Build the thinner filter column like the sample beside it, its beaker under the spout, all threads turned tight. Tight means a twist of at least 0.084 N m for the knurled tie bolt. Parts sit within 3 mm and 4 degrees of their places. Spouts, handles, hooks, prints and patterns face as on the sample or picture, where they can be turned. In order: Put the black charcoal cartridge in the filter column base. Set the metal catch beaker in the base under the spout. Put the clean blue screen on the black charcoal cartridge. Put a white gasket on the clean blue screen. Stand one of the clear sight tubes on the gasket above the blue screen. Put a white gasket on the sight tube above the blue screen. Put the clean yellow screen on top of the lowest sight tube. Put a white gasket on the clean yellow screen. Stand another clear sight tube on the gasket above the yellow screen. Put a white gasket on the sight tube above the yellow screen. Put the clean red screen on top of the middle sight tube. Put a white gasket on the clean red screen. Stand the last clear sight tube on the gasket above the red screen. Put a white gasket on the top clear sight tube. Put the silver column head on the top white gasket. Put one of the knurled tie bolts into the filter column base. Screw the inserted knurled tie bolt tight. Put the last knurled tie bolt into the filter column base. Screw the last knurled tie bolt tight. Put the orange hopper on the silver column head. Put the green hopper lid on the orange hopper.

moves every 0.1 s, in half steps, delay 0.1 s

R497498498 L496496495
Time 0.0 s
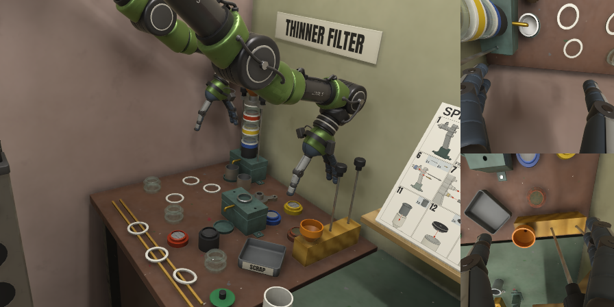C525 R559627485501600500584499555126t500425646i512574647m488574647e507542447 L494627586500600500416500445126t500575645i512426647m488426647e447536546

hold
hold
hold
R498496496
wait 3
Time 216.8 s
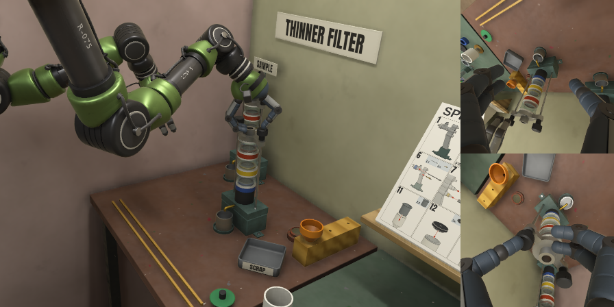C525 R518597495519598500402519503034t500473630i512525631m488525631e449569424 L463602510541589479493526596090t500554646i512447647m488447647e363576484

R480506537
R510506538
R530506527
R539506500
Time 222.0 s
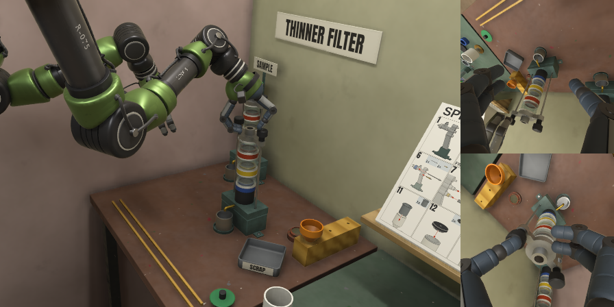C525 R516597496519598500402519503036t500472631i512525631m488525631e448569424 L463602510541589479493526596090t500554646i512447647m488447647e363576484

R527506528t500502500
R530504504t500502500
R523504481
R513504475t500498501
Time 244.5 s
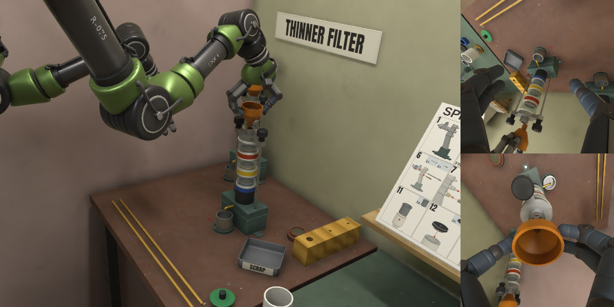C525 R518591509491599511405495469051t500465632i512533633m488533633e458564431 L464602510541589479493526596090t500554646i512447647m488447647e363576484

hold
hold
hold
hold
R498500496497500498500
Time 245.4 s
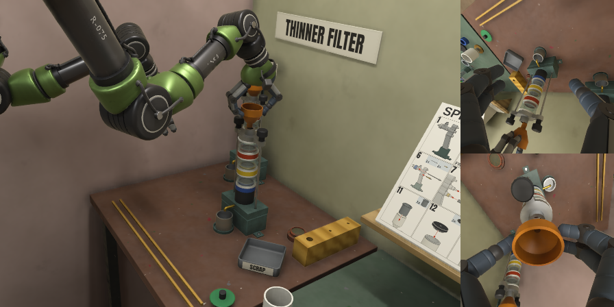C525 R518591509493599509405496469051t500466632i512533633m488533633e458564432 L464602511541589479493526596090t500554646i512447647m488447647e363576484

hold
hold
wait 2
R499500497
R499504497
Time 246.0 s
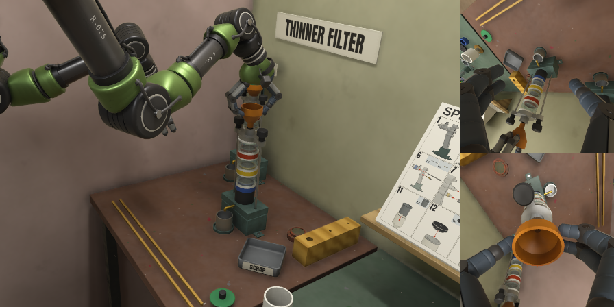C525 R518590508496600505405498469051t500466632i512533633m488533633e458563432 L463602510541589479493526596090t500554646i512447647m488447647e363576484

R499506497
R498508499
hold
hold
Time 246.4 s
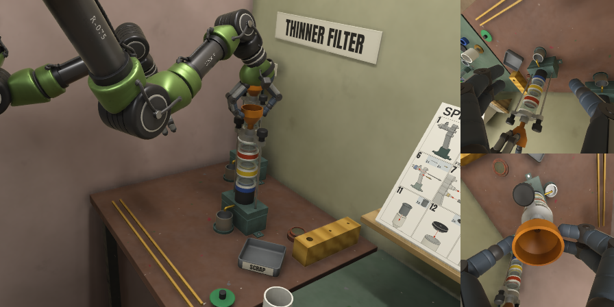C525 R518591508496600505405498469051t500466632i512533633m488533633e457564432 L464602511541589479493526596090t500554646i512447647m488447647e363576484

hold
hold
R499506497
R499512497
R499516497
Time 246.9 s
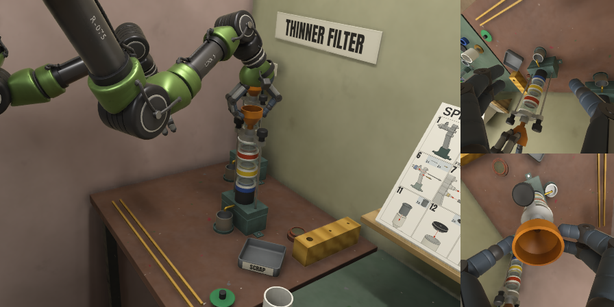C525 R518592508496600505405498469051t500466632i512533633m488533633e457564432 L464602511541589479493526596090t500554646i512447647m488447647e363576484

R499516497
hold
hold
hold
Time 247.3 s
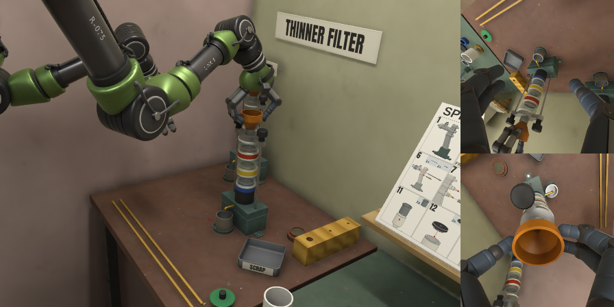C525 R518595508496600505405498469051t500466632i512533633m488534633e457564431 L464602510541589479493526596090t500554646i512447647m488447647e363576484

hold
Rt500503500i500498500m500498500
Rt500501500i500499500m500499500
Rt500499502i500501502m500501502
Rt500497504i500503504m500503504
Rt500496506i500504506m500503506
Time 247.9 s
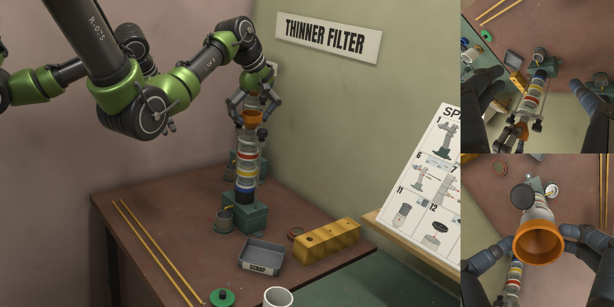C525 R518595508496600505405498469055t500464634i512535635m488536636e457564431 L463602510541589479493526596090t500554646i512447647m488447647e363576484

Rt500496506i500504506m500504506
R498500499t500497504
Ri500501502
R497488498
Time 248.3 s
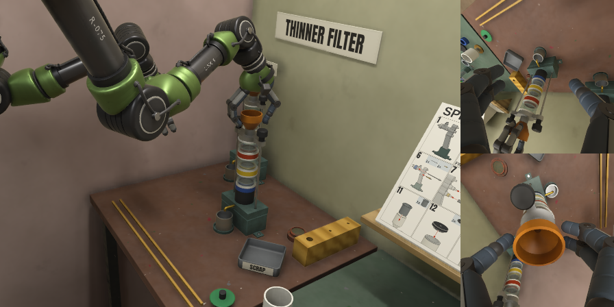C525 R518595508496600505405498469063t500459640i512540641m488540641e457564431 L464602511541589479493526596090t500554646i512447647m488447647e363576484

R498466496
R499446497
R498438499
R498448499
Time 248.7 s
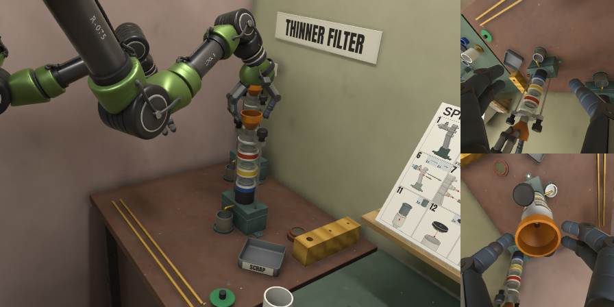C525 R518590508496600505405498469064t500459640i512540641m488540641e457564432 L464602510541589479493526596090t500554646i512447647m488447647e363576484

R498466499
hold
hold
hold
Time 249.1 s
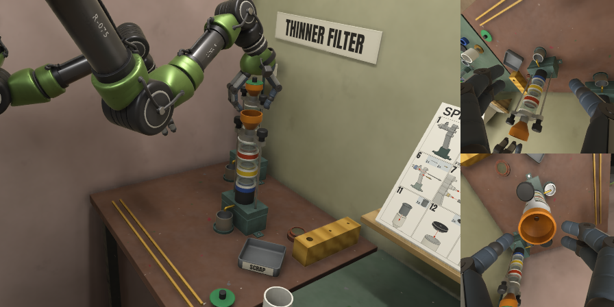C525 R518584508496600505405498469064t500459640i512540641m488540641e459562434 L464602511541589479493526596090t500554646i512447647m488447647e363576484

hold
R498496485501504498500t500508489i500492489m500492489
R497494470499508497500t500512489i500488489m500488489
R495508443498518499500t500511492i500489492m500489492
R492526420498526499500t500510497i500490497m500490497
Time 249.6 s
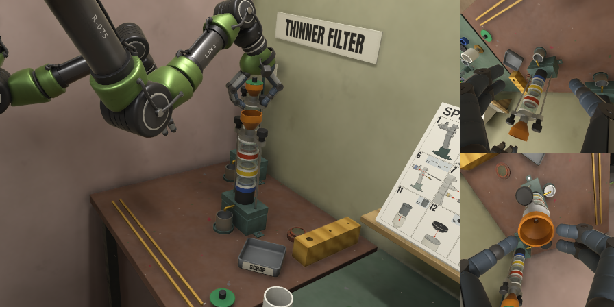C525 R518584506497600505404498471044t500468631i512530632m488530632e458563433 L464602511541589479493526596090t500554646i512447647m488447647e363576484

R490546401498532499500t500506499i500494499m500494499
R489560391498534499500t500506500i500495500m500495500
R485570388498536499500t500502499i500499500m500499500
R483578392498536499500t500504498i500497499m500497499
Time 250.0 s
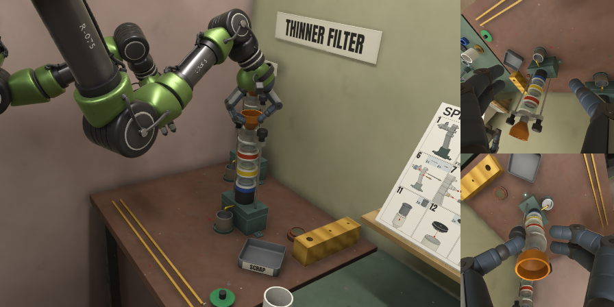C525 R516592490498600505401499489028t500477630i512522631m488522631e453569423 L463602510541589479493526596090t500554646i512447647m488447647e363576484

R481582395498536499500t500501500i500499500m500499500
R479586399496534500500t500503499i500498499m500498499
R478588400496534500500t500499501i500500501m500500501
R479590403496534500500t500501500i500499500m500498500
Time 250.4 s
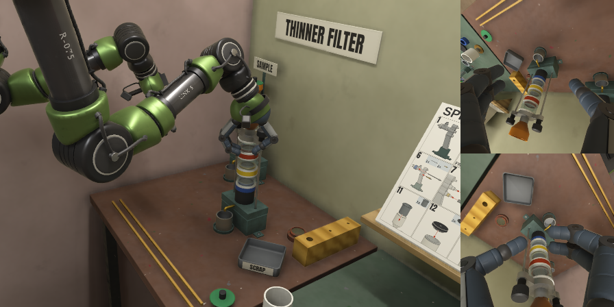C525 R513606472499600504401499510024t500479629i512521630m488521630e444574409 L464602510541589479493526596090t500554646i512447647m488447647e363576484

R479592403498534499500t500499501i500500501m500500501
R478592405498532499500i500499500m500499500
R478594405498532499500
R479594408497532501500
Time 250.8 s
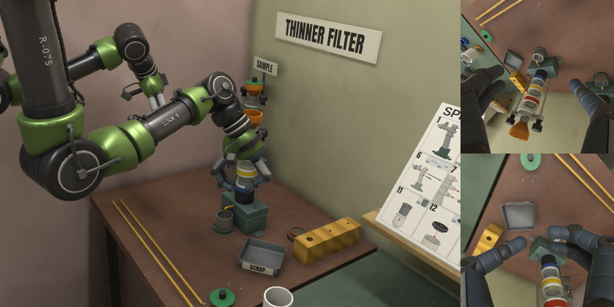C525 R509623454500600503405499531025t500479629i512520631m488520631e433576396 L464602510541589479493526596090t500554646i512447647m488447647e363576484

R479596408497532501500
R479598410497530501500
R480600413498530499500
R481602419498528499500
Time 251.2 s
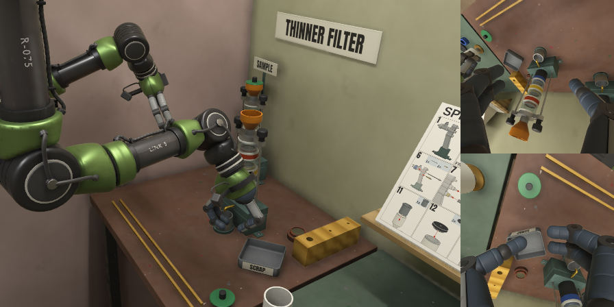C525 R506638441500600501411499546024t500478630i512520631m488520631e428576391 L464602510541589479493526596090t500554646i512447647m488447647e363576484

R482604429498524499500
R486602442498520499500
R489588461498514499500
R493568477
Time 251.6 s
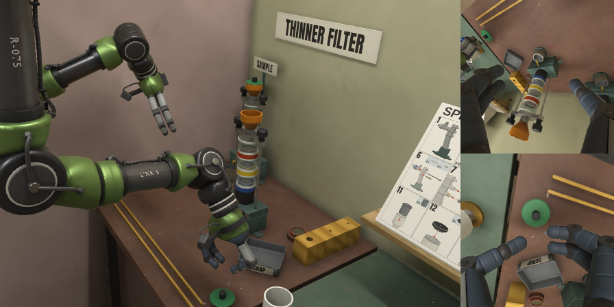C525 R504655430500600501418500558024t500478630i512520631m488520631e424576388 L464602510541589479493526596090t500554646i512447647m488447647e363576484

R496540491
R498518496
hold
hold
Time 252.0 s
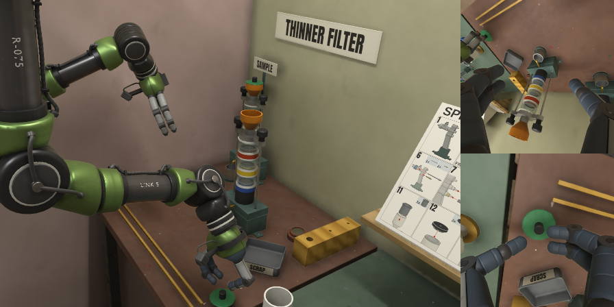C525 R504662428500600500420500560024t500478630i512520631m488520631e425576389 L464602510541589479493526596090t500554646i512447647m488447647e363576484

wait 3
R499500502
hold
R497500501
hold
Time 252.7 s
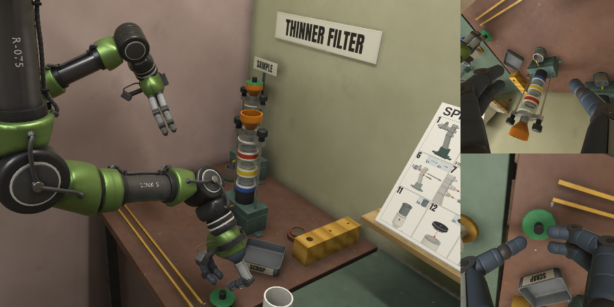C525 R504662428500600500420500560024t500478630i512520631m488520631e425576389 L464602510541589479493526596090t500554646i512447647m488447647e363576484

hold
R500508500
R500520500
R501534503
R501542503
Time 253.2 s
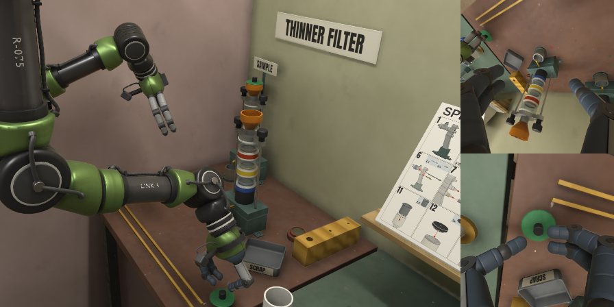C525 R503664428500600500420500560024t500478630i512520631m488520631e426576389 L464602510541589479493526596090t500554646i512447647m488447647e363576484

R499538502
R498530499
R498516499
R498508499
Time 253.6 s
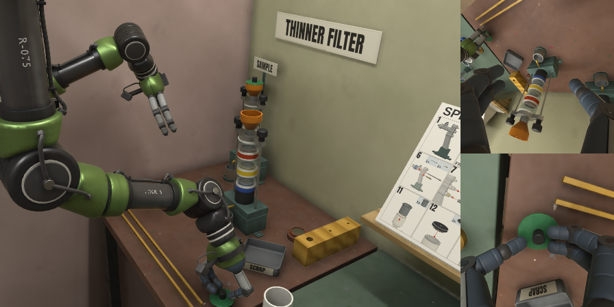C525 R504670429500600500420500560024t500478630i512520631m488520631e428576391 L464602510541589479493526596090t500554646i512447647m488447647e363576484

hold
hold
hold
Rt500504500i500496500m500496500
Rt500505500i500495500m500495500
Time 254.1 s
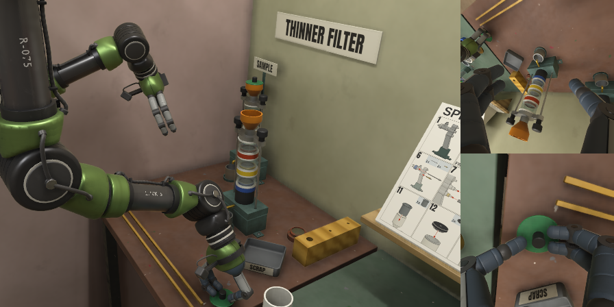C525 R504671428501600500420500560024t500478630i512520631m488520631e429576392 L464602510541589479493526596090t500554646i512447647m488447647e363576484

Rt500505500i500495500m500495500
Rt500505500i500495500m500495500
Rt500505500i500495500m500495500
Rt500505500i500495500m500495500
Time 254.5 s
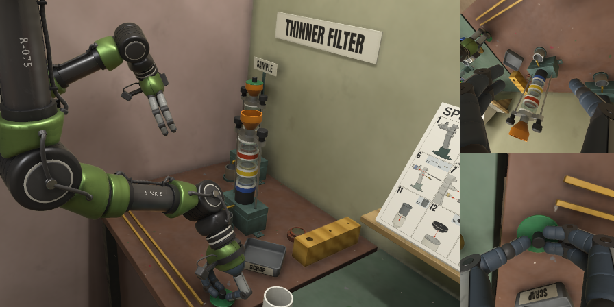C525 R504671428501600500420500560012t500485630i512514631m488514631e429576392 L464602510541589479493526596090t500554646i512447647m488447647e363576484

Rt500501500i500498500m500495500
Rt500499500i500500499m500495500
Rt500503499i500498499m500499499
Rt500506497i500497498m500499498
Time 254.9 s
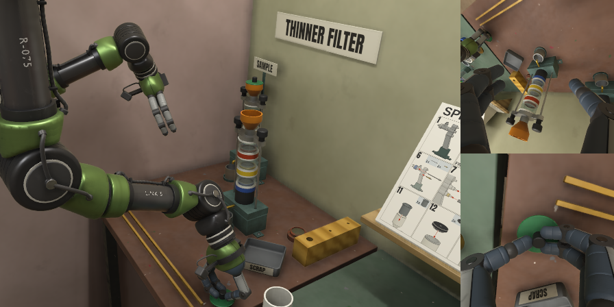C525 R504671429501600500420500560008t500486630i512512631m488509631e429576391 L464602510541589479493526596090t500554646i512447647m488447647e363576484

R498498499
R498486499i500496498m500498498
R500470500
R500444504
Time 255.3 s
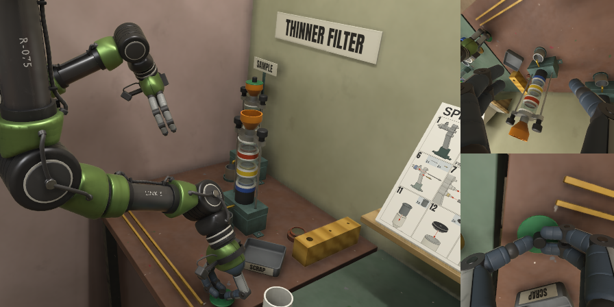C525 R504670428500600500420500560006t500488629i512513631m488511631e428576391 L464602510541589479493526596090t500554646i512447647m488447647e363576484

R501420514500498500500
R503398530500496500500
R505386545500494500500
R511382560500492500500i500495498m500496498
